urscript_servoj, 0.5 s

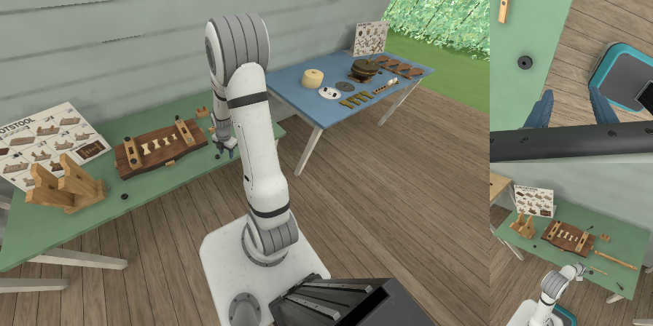R joints 5 29 122 0 29 54, 498 -41 129, 1 0 -100, -86 -51 0, 49. Torso joints 535. Base. Camera -11 117 777, 52 -27 -81, -46 -89 0
servoj([0.0926, 0.5023, 2.1325, -0.0081, 0.5002, 0.9458])
rq_move(141)
set_torso([0.535])
set_base([0.000, 0.000, 0.0000])

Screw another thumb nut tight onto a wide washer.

servoj([0.0619, 0.6418, 1.9924, 0.0024, 0.4966, 0.0122])
